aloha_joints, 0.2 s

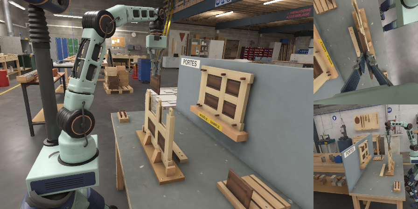R joints -28 14 8 68 -5 101 -55, 410 233 447, -1 -8 -100, -100 1 1, 7. Torso joints 324. Base. Camera 117 -673 564, 31 90 -30, 95 -31 4
[-0.485, 0.238, 0.135, 1.186, -0.091, 1.768, -0.963, 0.05, 0.324, 0.000, 0.000, 0.000]

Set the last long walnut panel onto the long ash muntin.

[-0.479, 0.221, 0.135, 1.259, -0.083, 1.706, -0.963, 0.00, 0.324, 0.000, 0.000, 0.000]
